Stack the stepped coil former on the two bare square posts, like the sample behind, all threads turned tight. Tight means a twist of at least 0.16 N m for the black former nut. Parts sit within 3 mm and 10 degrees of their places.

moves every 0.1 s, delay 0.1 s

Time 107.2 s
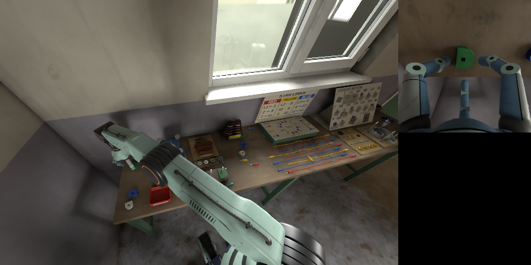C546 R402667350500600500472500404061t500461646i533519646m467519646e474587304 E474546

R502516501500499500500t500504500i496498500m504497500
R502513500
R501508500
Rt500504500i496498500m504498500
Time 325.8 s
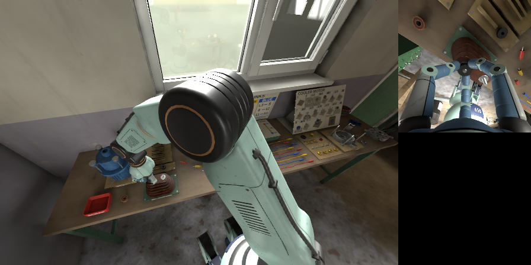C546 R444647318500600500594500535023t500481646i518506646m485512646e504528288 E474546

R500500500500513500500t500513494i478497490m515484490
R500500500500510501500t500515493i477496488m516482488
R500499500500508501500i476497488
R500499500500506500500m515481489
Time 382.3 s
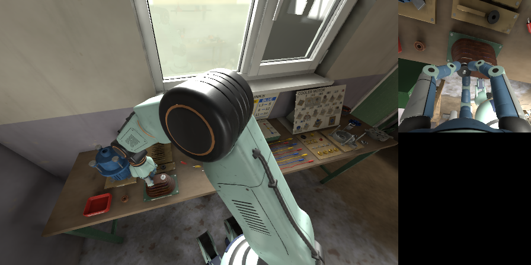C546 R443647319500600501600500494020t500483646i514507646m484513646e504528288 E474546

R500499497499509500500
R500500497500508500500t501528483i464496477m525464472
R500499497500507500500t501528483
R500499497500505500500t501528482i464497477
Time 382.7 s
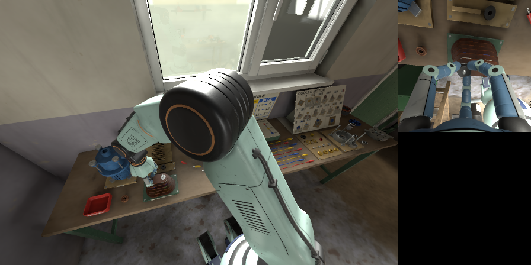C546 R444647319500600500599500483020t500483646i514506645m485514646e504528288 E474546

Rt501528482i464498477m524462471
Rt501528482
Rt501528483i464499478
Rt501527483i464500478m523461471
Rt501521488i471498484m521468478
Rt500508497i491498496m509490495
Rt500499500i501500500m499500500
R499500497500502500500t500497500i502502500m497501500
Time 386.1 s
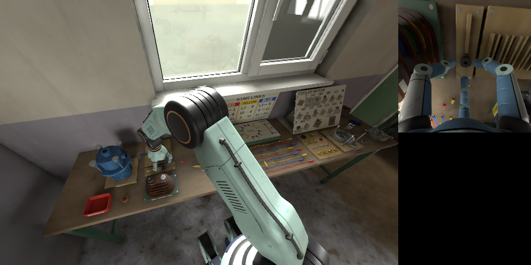C546 R449664347500600500518500598041t500472647i524514646m476514647e499544304 E474546

R500502501500499500500
R500501500
hold
hold
hold
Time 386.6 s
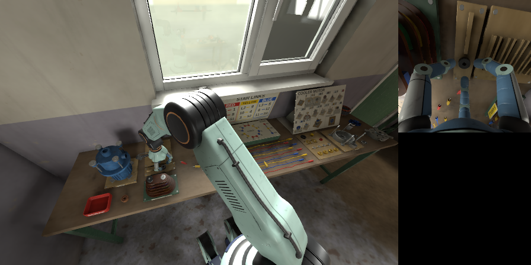C546 R449665348500600500514500599041t500472647i524514646m476514647e499545305 E474546

hold
R500503500
R501507499
R501511499
R501512500
R500511500
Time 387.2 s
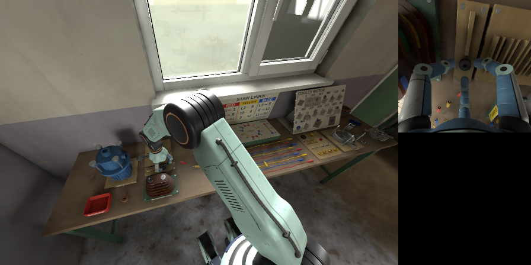C546 R449668348500600500514500599041t500472647i524514646m476514647e498546306 E474546

R500509500t500505500i496498500m505497500
R500507500
R500504500t500505500i496498500
Rt500505500i496497500m505497500
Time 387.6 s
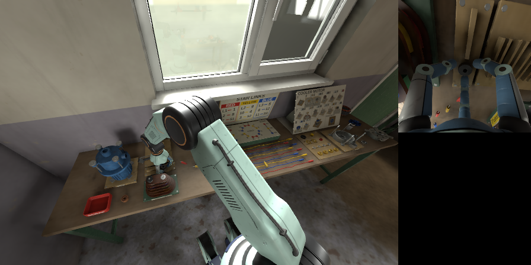C546 R449672348500600500514500599035t500475647i522513646m478512647e497548307 E474546

Rt500505500
Rt500505500i496497500m504497500
R499503500t500505500i496498500m505497500
Rt500501499i499499499m502499499
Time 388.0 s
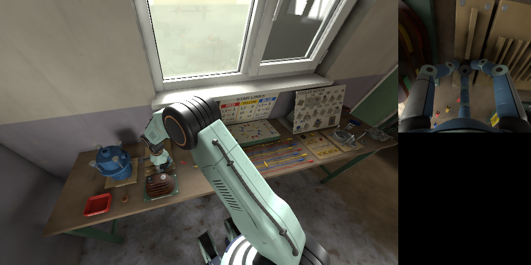C546 R449672348500600500514500599026t500480647i519511647m482511647e497548307 E474546

R500503500t500506497i492495496m509495496
Rt500512494i485491492m516491491
Rt500515493i482489490m519489489
hold
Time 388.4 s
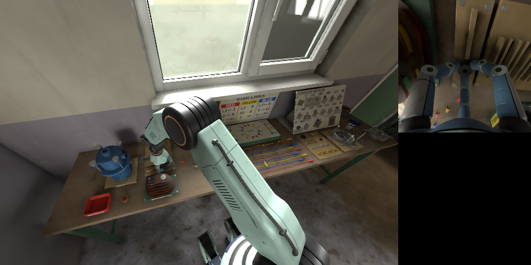C546 R449672348500600500514500599023t500481646i517510646m483509646e497548307 E474546

R500500500m518490490
R500496500
R501486497500499500500
R503475492500498500500
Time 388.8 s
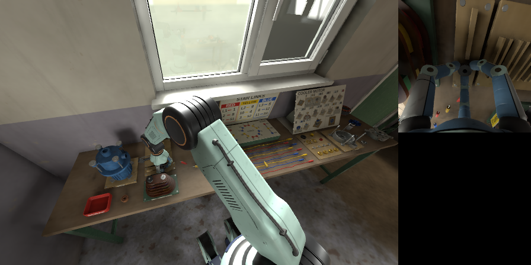C546 R449672348500600500514500599022t500482646i517510646m484509646e497548307 E474546

R504464487500496500500
R506458484500494500500
R506459483500490500500
R506464484500484499500
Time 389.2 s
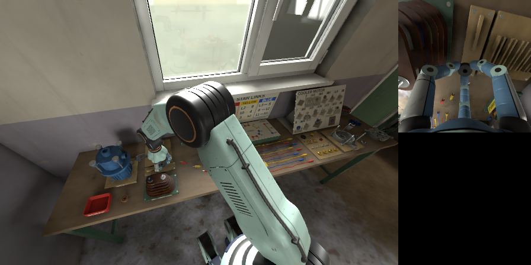C546 R451657343500600500509500600022t500482646i517510646m484509646e503537300 E474546

R504473487500475499500
R504481490499469499500
R503486492499465500500
R503488492500463500500
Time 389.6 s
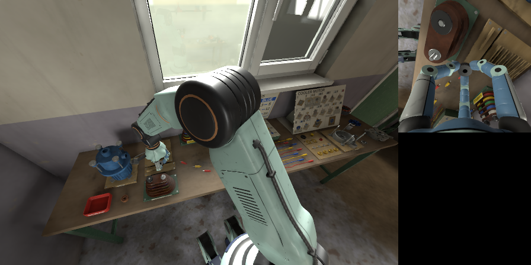C546 R453645337500600500474500596022t500482646i517510646m484509646e508529294 E474546

R503488491500463499500
R502488491500462499500
R502487492500462500500
R504488492500463500500
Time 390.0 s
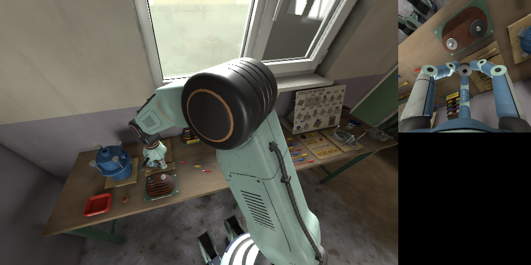C546 R454639333500600500425500566022t500482646i517510646m484509646e511525290 E474546

R505492489500463499500
R505498485500463499500
R506503482500467500500
R506507482500473500500
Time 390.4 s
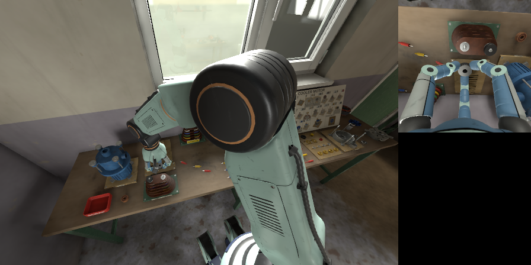C546 R456636328500600500401500516022t500482646i517510646m484509646e514522287 E474546

R504507488500482500500
R502506493500491500500
R501504497
hold
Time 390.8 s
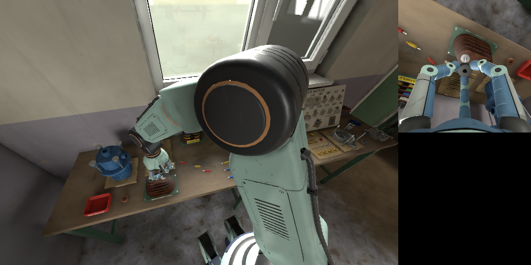C546 R458639322500600500401500487022t500482646i517510646m484509646e516521285 E474546

R500501500
hold
hold
hold
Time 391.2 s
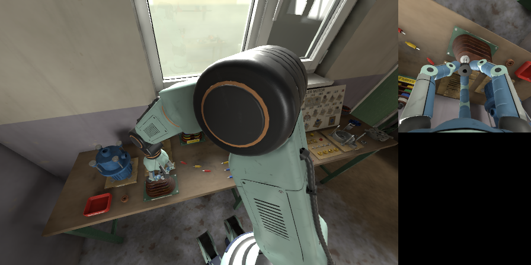C546 R458639322500600500401500487022t500482646i517510646m484509646e515521285 E474546

hold
R500502500
R500505500500499499500
R500507501
R499508501
R500507500
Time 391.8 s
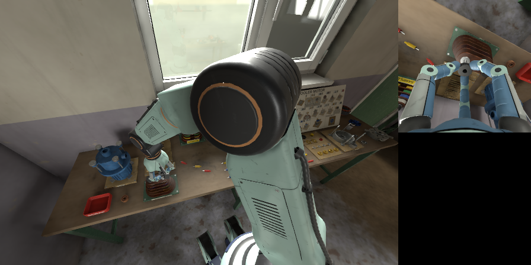C546 R458641322501600500401501486022t500482646i517510646m484509646e514522286 E474546

R500506500
R500504500
R500503500
hold
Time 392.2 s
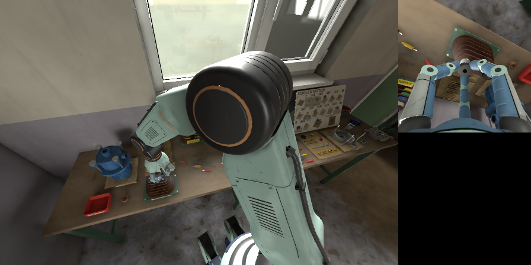C546 R458644322501600500401501486022t500482646i517510646m484509646e513523287 E474546

hold
R500500500i483489490m517490491
hold
hold
R500502500t500512495i485490491m515492492
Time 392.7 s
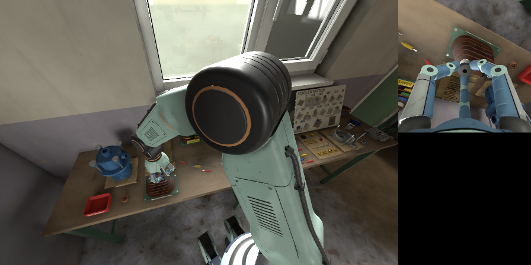C546 R458644322501600500401501486022t500482646i517510646m484509646e513523287 E474546

R500504500t500511495i486491492m514492493
R500505500
R500504500500504501500i487492493m513493494
R500502500500523501500
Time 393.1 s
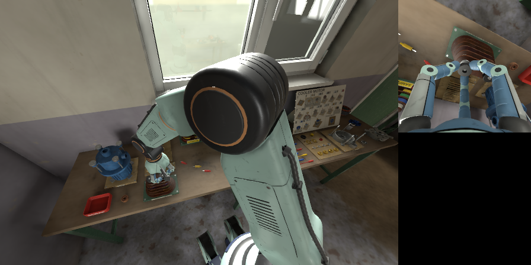C546 R458645322501600500401501486022t500481646i517509646m484509646e512524287 E474546

R500501500500542500500t500510495
R499501500500551500500t500510496m512492494
R499501500500553501500
R500501500499554501500
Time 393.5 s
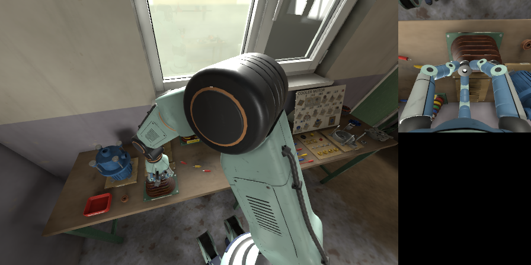C546 R458646322500600500407500537022t500481646i517509646m484509646e512523287 E474546

R500501500499554501500i487494493m512493494
R500501500500554500500
R500501500500553500500
R499501501499553501500
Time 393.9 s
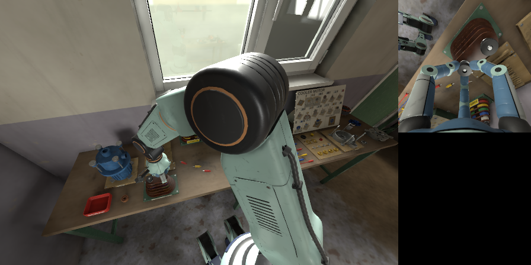C546 R458646322500600500463500593022t500481646i517509645m484509646e512523287 E474546

R499501501500553501500i488493494
R500501500500553500500
R500501500500553500500
R499501501500553501500
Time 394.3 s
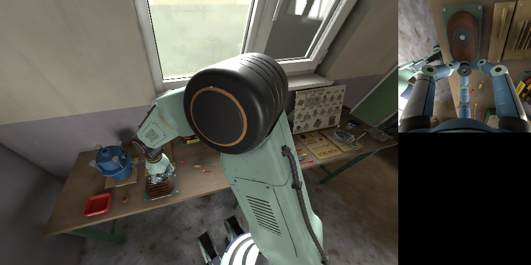C546 R458646322500600500541500591022t500481646i517509645m483509646e512523288 E474546

R499501501500553501500
R500501501500553500500
R500501501500554500500
R500501501500553501500
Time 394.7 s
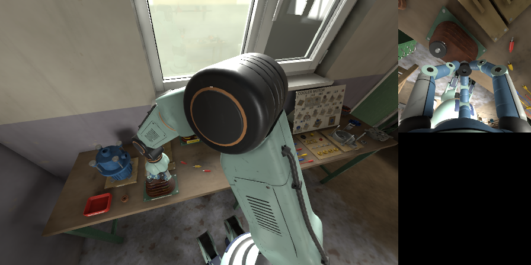C546 R458646322500600500594500534022t500481646i517509645m483509646e512524288 E474546

R500501501500549501500t500508497i491495496m509495496
R500501501500530500500t500503499i497498499m503498499
R500501501500510500500t500499500i501500500m499500500
Rt500497500i503501500m498501500
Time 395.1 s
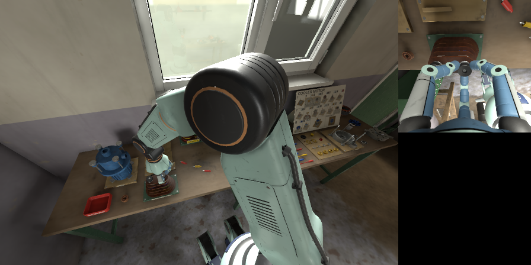C546 R458646322500600500595500469023t500481646i517510645m483509646e512523287 E474546

Rt500496500i503501500m498501500
hold
Ri500501500
Ri499500500
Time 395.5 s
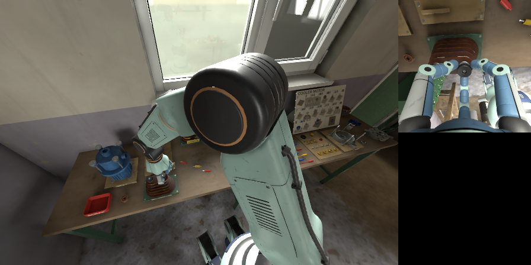C546 R458646322500600500594500467030t500477647i520511646m480511647e512524287 E474546

R500500500500496500500
R500500500500477500500
R500500500500456499500m499501500
R500500500500447499500t500499500i501501500
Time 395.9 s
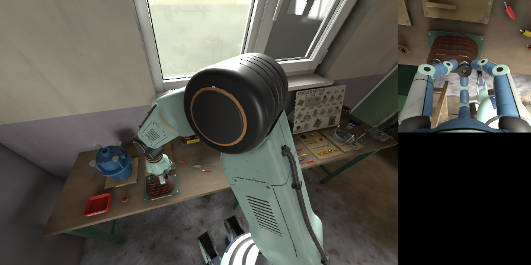C546 R458646322500600500600500491029t500476647i519511646m480511647e512524288 E474546

R499500500500446500500
R500500500500446500500i502501501m499501500
R500500500501445500500
R500500500501445500500
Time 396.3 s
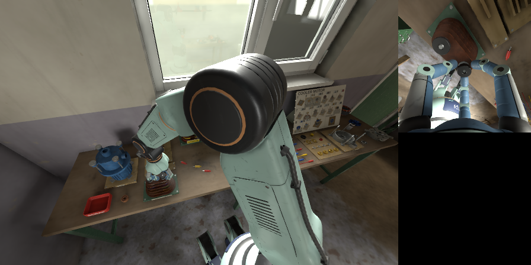C546 R458646322500600500574500567032t500476647i520512646m479512647e512524288 E474546

R500500500500445499500
R500500500500445499500
R500500500500445500500
R500500500500445500500
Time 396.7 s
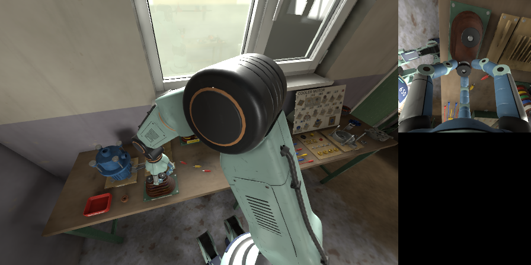C546 R458646322500600500500500600033t500476647i521512647m479512647e512524288 E474546

R500500500500446500500
R500500500500445499500
R500500500501445499500
R500500499501445500500
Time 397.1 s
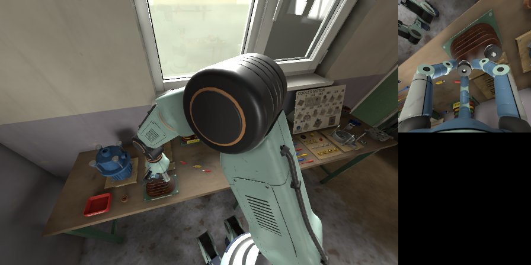C546 R458646322500600500426500567033t500476647i521512647m479512647e512524288 E474546

R500500499500445500500
R500500500500445499500
R500500501500445499500
R500500500500446500500
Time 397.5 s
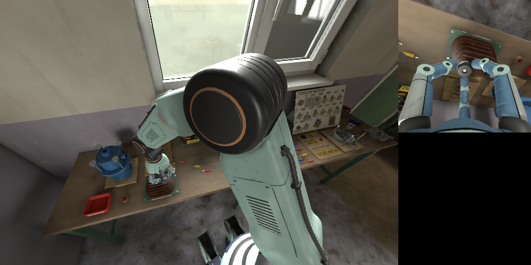C546 R458646322500600500401500490033t500476647i521512647m479512647e512524288 E474546

R500500500500446500500
R500500500501445500500
R500501500501445500500
R500500500500445499500
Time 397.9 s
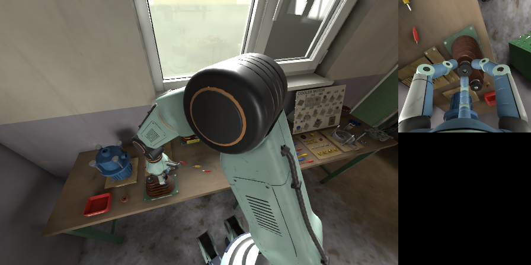C546 R458646322500600500441500420033t500476647i521512647m479512647e512524288 E474546

R500500500500445499500
R500500500501445500500
R500500500501445500500t500505500i496498500m504498500
R500500500500445500500
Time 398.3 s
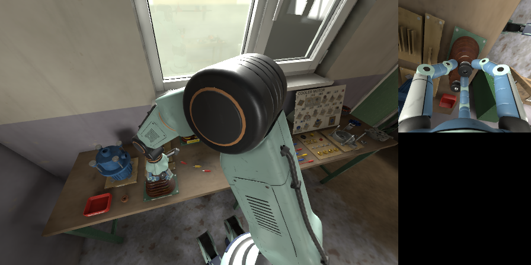C546 R458646322500600500519500402033t500476647i521512647m479512647e512524288 E474546

R500500500500449500500t500505500i496498500m504498500
R500500500500468500500t500505500i499500500m505498500
R500500500500489500500t500503500m501500500
Rt500504498i494496497m506497497
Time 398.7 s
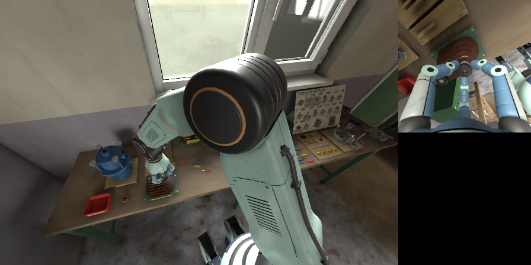C546 R458646322500600500571500430025t500481647i518511647m482510647e512524288 E474546

Rt500507496i489492494m510494494
R501500500500504500500m511494495
R500500500500523500500i490494496
R500499500500544500500t500507497
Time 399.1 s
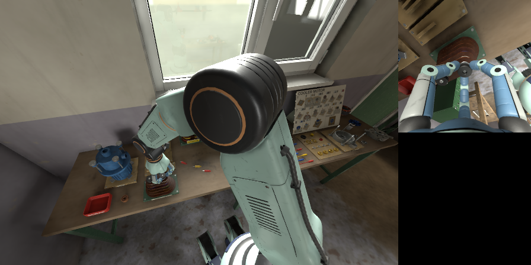C546 R458646322500600500566500425023t500481646i517509646m483510646e512524288 E474546

R500499500500553500500i490495496
R500500500500555500500t500508496i488494494m511493494
R500500500500555500500t500510495i487493493m512493493
R500499500500555501500i486493493m513492493
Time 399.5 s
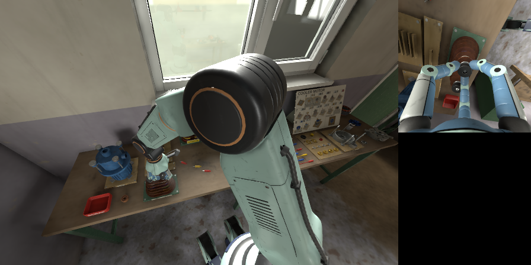C546 R458646322500600500493500400023t500482646i517509646m483510646e512524288 E474546

R500499500500555501500
R500499500499555500500
R500499500499555500500t500510496
R500499500500555501500
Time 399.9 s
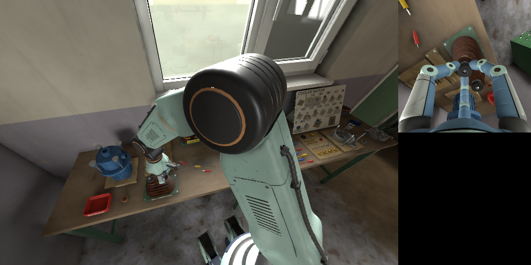C546 R458646322500600500421500438022t500482646i517509646m483510646e512524288 E474546

R500499500500555501500
R499499500500555500500
R499499501500555500500
R500499501500555501500
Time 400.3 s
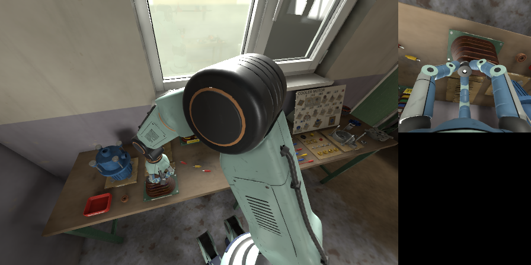C546 R458646322501600500401501516022t500481646i517509646m483509646e512524288 E474546

R500499500500555501500
R500499500499555501500i485495493m511492494
R500499501499555501500
R500499501500555500500
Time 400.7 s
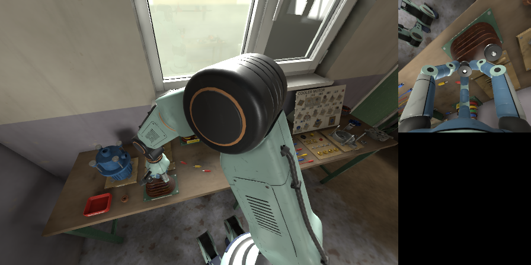C546 R458646322500600500446500584022t500481646i517509646m483509646e512524288 E474546

R500499501500556500500
R500499501500555501500
R500499500500554501500
R500499500500555500500
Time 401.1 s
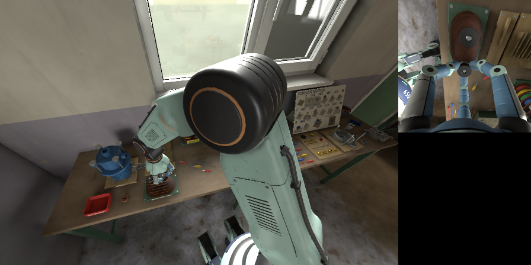C546 R458646322500600500526500596022t500481646i516509646m483508646e512524288 E474546

R500499501500555500500t500511495i487494494m513494494
R500499501500555500500
R500499500500555501500
R500499500500555501500
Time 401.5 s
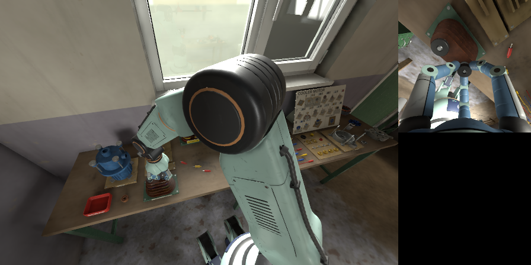C546 R458646322500600500589500545022t500481646i516510646m482509647e512524288 E474546

R501499500500555500500
R500499500499551500500t500508496i490495495m510494495
R500499500500532500500t500503499i497498499m504498499
Rt500499500i501500500m499500500
